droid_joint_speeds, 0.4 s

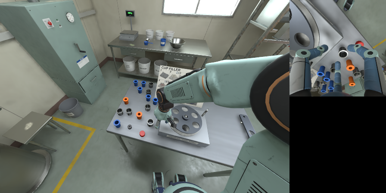R joints -22 10 124 -6 38 -66, 341 137 146, 1 -1 -100, -4 100 -1, 58, tips 0 -37 146, 32 19 146, -32 19 147. Torso joints 260. Base. Camera 51 215 706, 66 5 -75, 7 -100 0

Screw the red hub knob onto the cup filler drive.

[-0.49, 0.32, -0.04, -0.16, -0.23, 0.42, 0.59, 0.000, 0.000, 0.000, 0.000, 0.000, 0.000, 0.000, 0.000, 0.000, 0.000, 0.000, 0.000, 0.000]
